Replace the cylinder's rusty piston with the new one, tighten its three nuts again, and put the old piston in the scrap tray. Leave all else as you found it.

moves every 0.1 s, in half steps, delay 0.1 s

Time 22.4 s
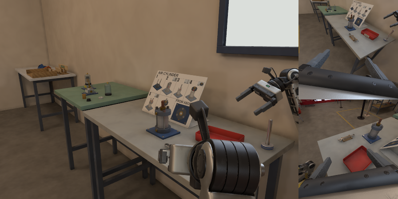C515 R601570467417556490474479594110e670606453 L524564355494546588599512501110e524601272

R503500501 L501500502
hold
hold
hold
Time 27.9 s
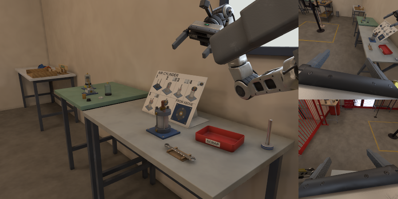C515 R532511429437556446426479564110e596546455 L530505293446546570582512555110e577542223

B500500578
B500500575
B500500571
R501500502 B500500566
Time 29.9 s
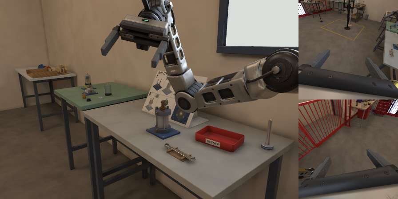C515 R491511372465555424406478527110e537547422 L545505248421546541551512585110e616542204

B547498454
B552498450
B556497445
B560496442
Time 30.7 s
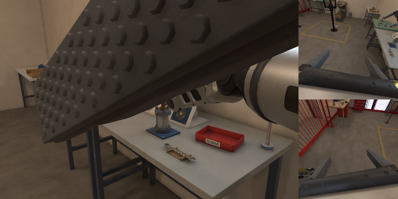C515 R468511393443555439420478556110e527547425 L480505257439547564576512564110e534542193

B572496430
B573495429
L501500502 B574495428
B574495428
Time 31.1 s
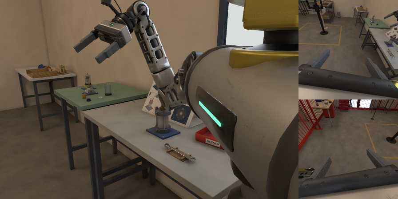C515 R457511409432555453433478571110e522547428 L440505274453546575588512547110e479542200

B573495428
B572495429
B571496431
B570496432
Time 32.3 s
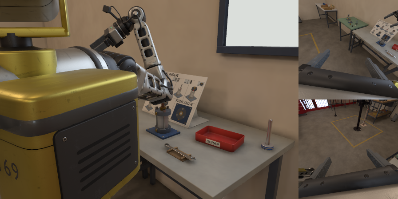C515 R448511463417555498484479596110e512547443 L359505360503547588599512491110e351542276

B537499464
L501500497 B532499469
R497500499 B526499474
B520500480
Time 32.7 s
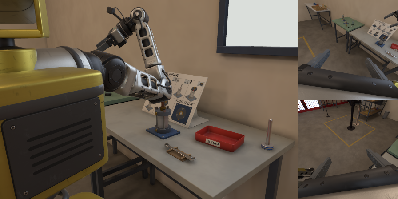C515 R450511473417555507493479597110e512547446 L351505379512547588597512481110e333542299

B515500486
L500498496 B509500492
B504500496
B502500496
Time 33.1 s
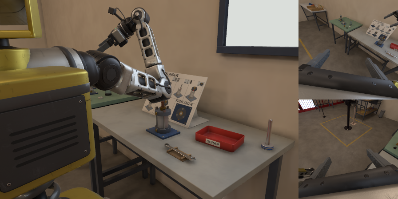C515 R450511478418555511499479598110e512547448 L347505390517547587596512475110e326542309

B504500491
R498500501 B508500484
B512500477
R501500502 L499502503 B516500470
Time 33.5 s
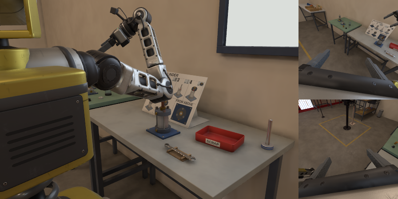C515 R453511479418555514502479598110e513547447 L347505393519546587595512473110e323542313

B519499464
B522499459
L501500502 B524499454
L501500502 B526499448
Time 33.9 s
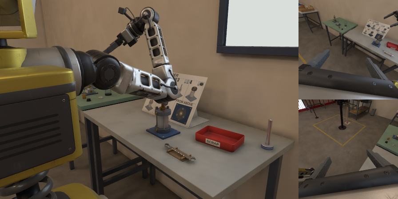C515 R460511482419555521510478597110e518547445 L347505406526546585593512464110e316542331

B529498442
B532498438
R501502502 B534498434
B536498430
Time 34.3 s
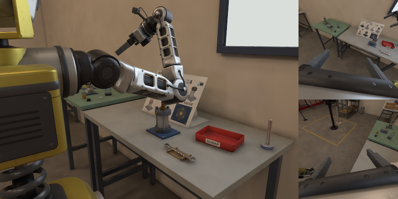C515 R475511486424555534526478594110e526547440 L351505430540546579586512450110e307542362

R502500499 B538498426
B539497423
L501500502 B541497421
B542497419
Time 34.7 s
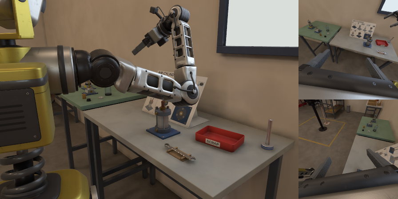C515 R497511488434555551548479585110e535547431 L363505464558546567571512430110e304542404

B543497417
R500500500 B543496416
B543496415
B543496415
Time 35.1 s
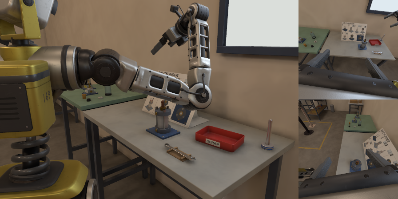C515 R520511484449555566568479570110e542547420 L384505494573546550551512415110e312542451

B543497415
B543497416
B542497418
B541497420
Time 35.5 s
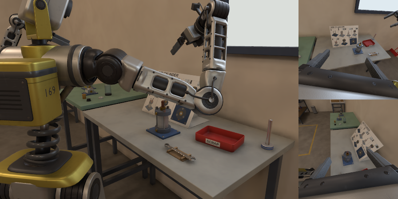C515 R541511474468555577584479551110e546547406 L413505518583547530528512405110e332542495

B540497422
B539497424
B537498428
B535498432
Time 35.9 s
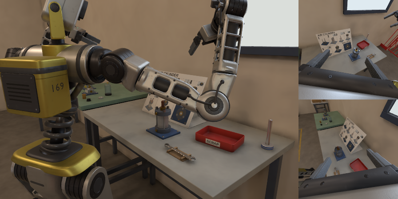C515 R558511460487555582593479529110e547547393 L444505534588547509504512401110e360542530

B533498436
B530498440
B528499445
B525499451
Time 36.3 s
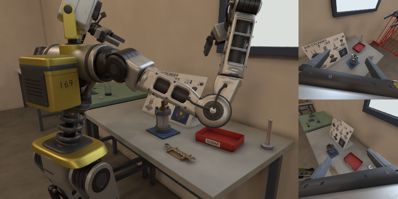C515 R568511448501555583597479513110e545547383 L468505540588547494487512402110e389542554

R498500501 B523499456
B520499462
R500500500 B516500468
L497500499 B513500474
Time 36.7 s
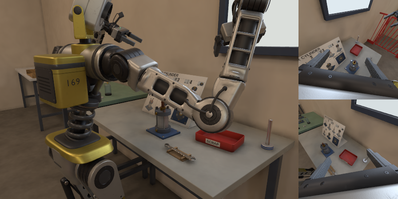C515 R575511435514555582598479497110e543547376 L492505542586547480472512405110e411542567

R498498501 L496500500 B510500480
L498500501 B507500487
R501500502 B503500494
hold
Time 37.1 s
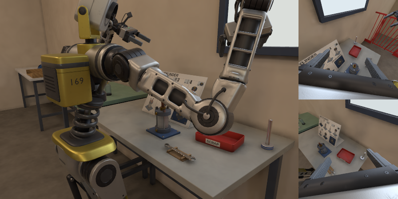C515 R577511430519555581597479491110e541547372 L500505542585547475466512407110e421542571

hold
hold
hold
R499508503497504504500 L501506497507504501500
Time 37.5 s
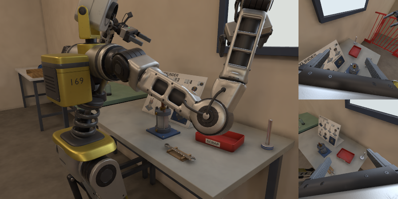C515 R577511430520555581597479491110e541547372 L500505542585546475465512407110e422542571

R497518504495508507460e491502491 L502514495516508501460
R499534507493514513460e482502482 L505524493529516503460
R498546510490520519460e478504480 L508534489540522504460
R498558513485526524462e481508485 L509544486549530503460
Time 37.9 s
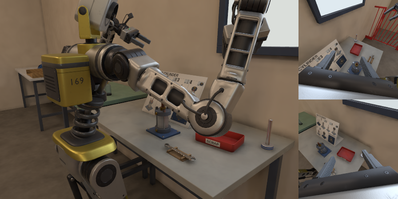C515 R577514430521558579598482487083e539547370 L501507541583549475461520410077e422542571

R497568515484532524500 L510550484555536505460
R495572516484536524500 L509552482557540506487
R495572516484536524500 L509552482556542507500
R497572515484538522500 L509552482554544508500
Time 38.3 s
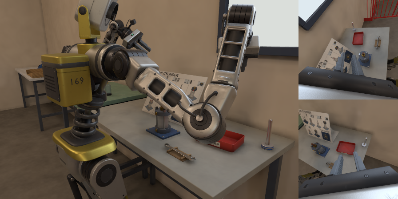C515 R576529434526572565593498464033e535549368 L503518537574563477439551440021e424541571

R497572515486540521500 L510552484552546509500
R496572514487542518500 L510550484549550508500
R496570514486542516500 L507552483548552509500
R496570514487542514500 L507550483548552509500
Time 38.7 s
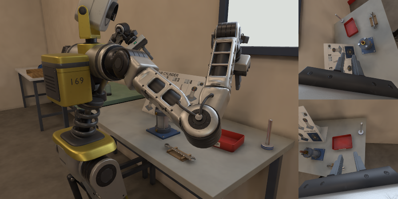C515 R576545437531582548578507438033e533550366 L505529533563575480422562488021e428540571

R496570514488544511500 L508550485544554511500
R496570514487544509500 L510550484541556513500e519482501
R497566515489544508500 L508550485540558511500e518482500
R496558514491540505500 L507550483538558512500e525490496
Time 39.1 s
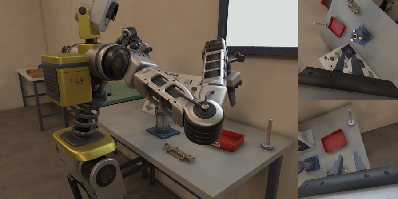C515 R575560440535589528554505416033e534545365 L507541530549586485424551539021e433538570

R497548511494534501500e528438501 L507550483534560514500e528492492
R497534508496524500500 L507550483530562514500e523478497
R497520504496514502500 L508548485528562515500e527480495
R498510501498506501500 L507550483526564516500e536492488
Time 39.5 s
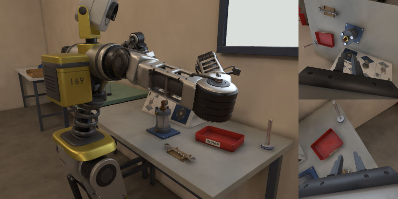C515 R574571443539591513531500405033e540532365 L509552526534593489448529580021e438535570

R500504500500502500500 L508550480524568516500e538492487
L509550479524570519500e539476488
L509550482520572521500e544480481
L509548482516568521500e543482479
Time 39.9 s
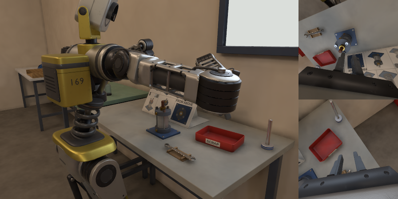C515 R574572443539591511528500404033e541529366 L510563522517598494492507599021e447532567

L507542483512558519500e538476482
L505528488507542514500
L503516494503526510500
L501508497500512504500
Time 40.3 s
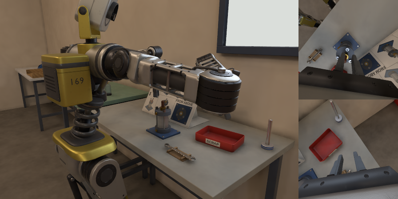C515 R574572443539591511528500404033e541529366 L512571519503600499531500595021e455528563

L499504498500504500500
hold
L500500500
hold
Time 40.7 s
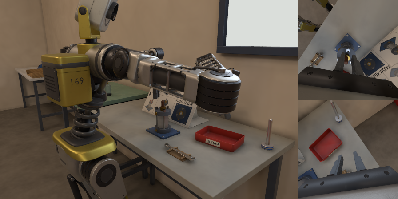C515 R574572443539591511528500404033e541529366 L512573518500600500539500592021e456528562

L500506500
L500516500
L502528499500502500500
L501536497
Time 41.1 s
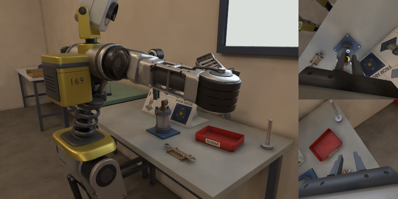C515 R574572443539591511528500404033e541529366 L512574518500600500539500592021e455529562

L499542498
L500540500500502500500
L500532500
L500522500
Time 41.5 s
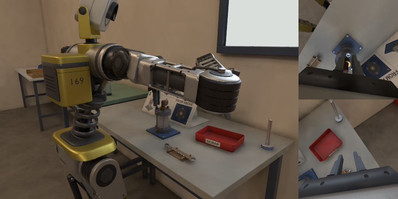C515 R574572443539591511528500404033e541529366 L512584518500600500541500591021e455533562

L499514498
L500510500
hold
hold
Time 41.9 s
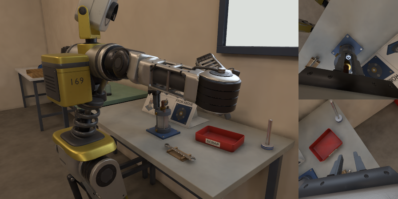C515 R574572443539591511528500404033e541529366 L512587518500600500541500591021e455535562

hold
L500498500500500500479
hold
L500500500
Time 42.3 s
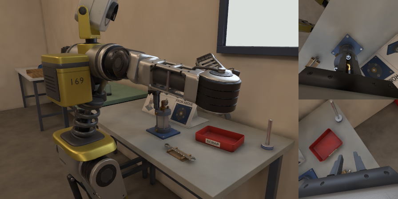C515 R574572443539591511528500404033e541529366 L512587518500600500541500591012e455535562

hold
L500500500500474500500
L500500500500426500500
L500500500500392500500
L499500498500384500500
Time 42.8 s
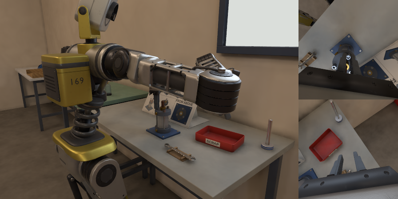C515 R574572443539591511528500404033e541529366 L512587518500600500527500596012e455536562

L499500498500382500500
L499500498500382500500
L499500498500382500500
L499500498500382500500e501520493
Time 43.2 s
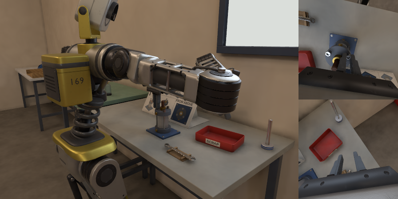C515 R574572443539591511528500404033e541529366 L512586518500600500435500576012e454538561

L499498498500382500500
L499498498500382500500e501508497
L499498498500382500500e500498500
L499498498500382500500
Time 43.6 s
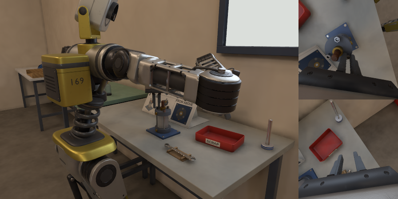C515 R574572443539591511528500404033e541529366 L512586518500600500400500498012e454542560

L499498498500382500500
L499498498500382500500e501496502
L499498498500382500500
L499498498500382500500
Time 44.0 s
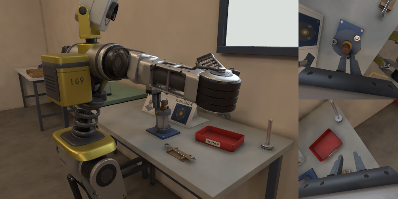C515 R574572443539591511528500404033e541529366 L512586518500600500439500421012e454542560

L500498500500382500500e501494502
L500498500500382500500
L500498500500382500500
L500498500500382500500e501494502
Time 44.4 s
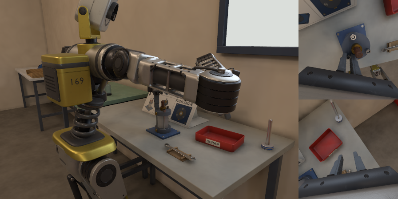C515 R574572443539591511528500404033e541529366 L512586518500600500522500402012e454542560

L500498500500380500500
L500498500500380500500
L500498500502382499500e501494502
L500498500502382499500e502486504
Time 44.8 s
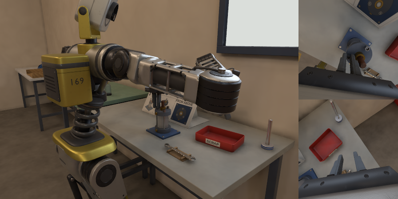C515 R574572443539591511528500404033e541529366 L512586518500600500590500456012e454543559

L500498500500392500500
L500498500500412500500
L500498500500442500510
L500498500500474500508
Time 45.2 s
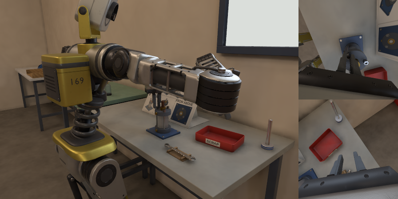C515 R574572443539591511528500404033e541529366 L512586518500600500595500532012e454543559

hold
hold
L500498500500506500500
L500490500500512500500
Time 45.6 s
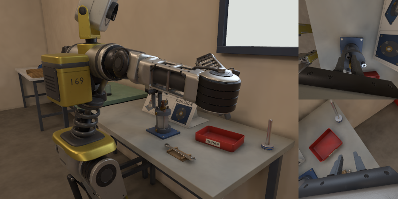C515 R574572443539591511528500404033e541529366 L512586518500600500590500543020e454543559

L500486500500540500500
L500488500500582500500
L499494498500610500500
L499496494498620501500
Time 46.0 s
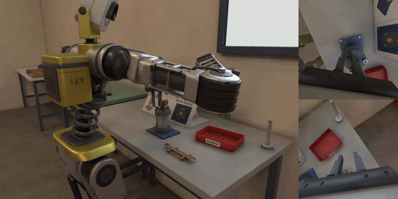C515 R574572443539591511528500404033e541529366 L512584519500600501599500512020e454541560

L501500497500620500500
L501500502500620500500
L499500503500620500500
L500502500498620501500
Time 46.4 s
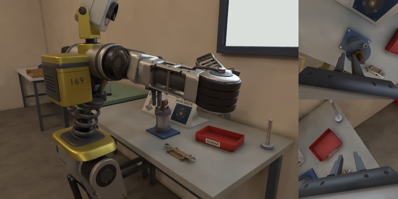C515 R574572443539591511528500404033e541529366 L512583518500600501571500430020e455537561

L500500500500620500500
L500500500500620500500
L500500500500620500500
L502500499500620500500
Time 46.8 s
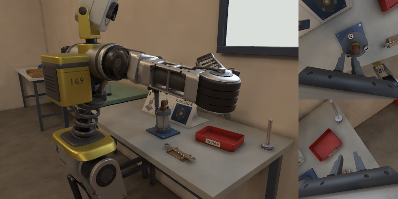C515 R574572443539591511528500404033e541529366 L512584518500600500489500401020e455534562

L500500500500618500500
L500500500498618501500
L500500500498620501500
L500500500500620500500
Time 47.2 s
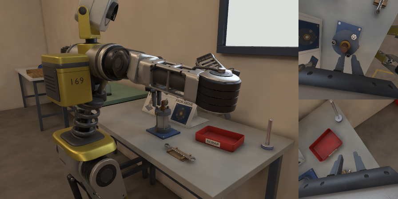C515 R574572443539591511528500404033e541529366 L512584518500600500416500446020e455531562

L500498500500620500500
L500498500500620500500
L499500498500620500500
L500500500500620500500
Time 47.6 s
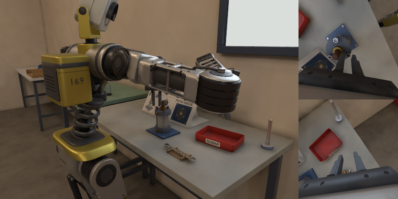C515 R574572443539591511528500404033e541529366 L512583518500600500405500532020e455529563

L500500500500620500500
L500502500498620501500
L500504500500608500500
L500506500500584500500
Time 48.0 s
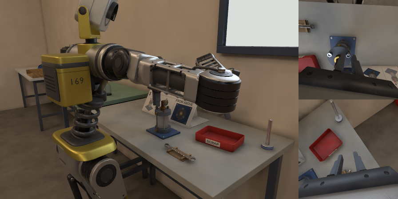C515 R574572443539591511528500404033e541529366 L512584518500600500466500594020e455527563

L500510500500554500500
L500512500500524500500
L500510500
hold
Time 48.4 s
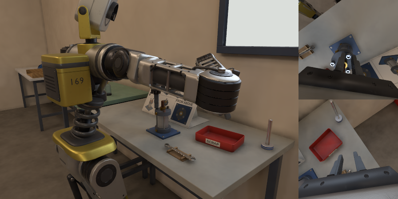C515 R574572443539591511528500404033e541529366 L512586518500600500509500600020e455527563

hold
hold
L500500500500500500480
hold
hold
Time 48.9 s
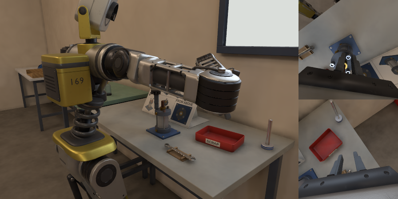C515 R574572443539591511528500404033e541529366 L512586518500600500509500600019e455528563

hold
L500500500500472500500
L500500500500426500500
L502500499500392500500
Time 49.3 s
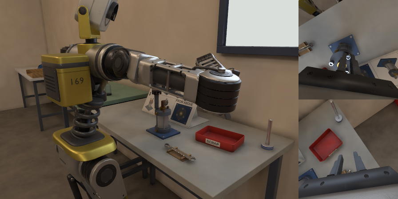C515 R574572443539591511528500404033e541529366 L512586518500600500493500600012e455528563

L500500500500382500500
L500500500500380500500
L500500500500380500500
L500500500500380500500
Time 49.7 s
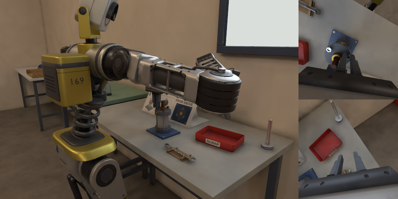C515 R574572443539591511528500404033e541529366 L512586518500600500419500558012e455530563

L500500500500380500500
L500500500500380500500
L500500500500380500500
L500500500500380500500
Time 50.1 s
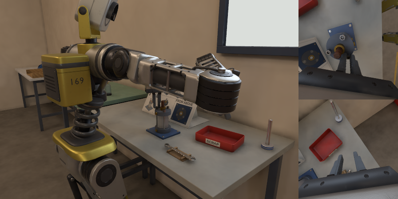C515 R574572443539591511528500404033e541529366 L512586518500600500404500473012e455532562

L500500500500380500500
L500500500500380500500
L500500500500380500500
L500500500500380500500
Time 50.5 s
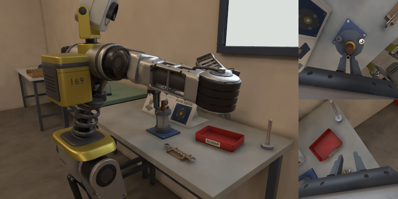C515 R574572443539591511528500404033e541529366 L512586518500600500461500408012e455535562

L500500500500380500500
L500500500500380500500
L500500500500382500500
L500500500500382500500
